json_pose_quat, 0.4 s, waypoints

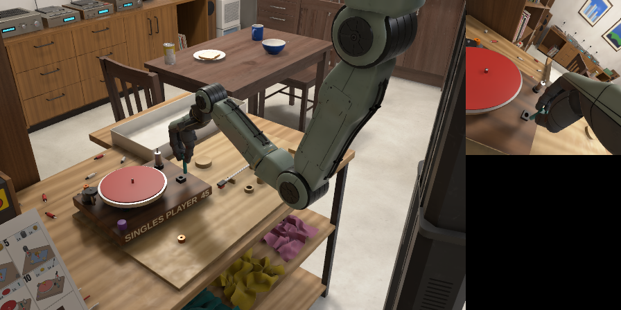R 589 -242 151, 0 0 -100, 87 -50 0, 7, tips 20 40 149, 31 65 150, 8 67 150, -13 51 67. Base. Camera 56 831 869, 28 -81 -52, -94 -33 0
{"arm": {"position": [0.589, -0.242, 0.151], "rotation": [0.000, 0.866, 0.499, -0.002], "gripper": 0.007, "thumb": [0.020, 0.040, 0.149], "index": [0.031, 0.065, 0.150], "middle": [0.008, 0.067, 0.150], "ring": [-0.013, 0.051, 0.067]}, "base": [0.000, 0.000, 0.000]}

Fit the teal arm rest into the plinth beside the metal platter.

{"arm": {"position": [0.602, -0.234, 0.153], "rotation": [0.000, 0.868, 0.496, 0.000], "gripper": 0.000, "thumb": [0.022, 0.054, 0.144], "index": [0.029, 0.057, 0.147], "middle": [0.007, 0.059, 0.146], "ring": [-0.013, 0.050, 0.068]}}
